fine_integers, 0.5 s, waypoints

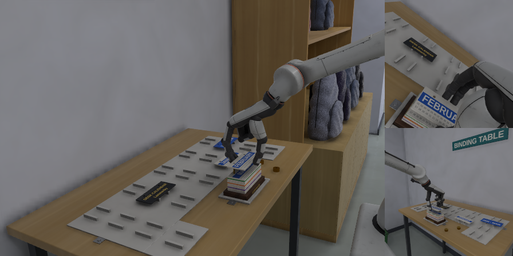R 521 25 105, 0 3 -100, 100 -2 0, 54, tips 21 28 177, 34 103 178, 9 103 178, -15 61 79, -31 59 72. Base. Camera 137 1026 542, 47 -83 -30, -88 -48 -5
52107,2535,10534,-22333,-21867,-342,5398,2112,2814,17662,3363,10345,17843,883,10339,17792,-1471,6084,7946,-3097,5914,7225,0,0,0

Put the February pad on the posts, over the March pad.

52107,2575,9328,-22287,-21812,-418,3937,2215,3622,17493,3324,9908,17807,871,9967,17710,-1510,6139,7901,-3021,5906,7227,2,10,1
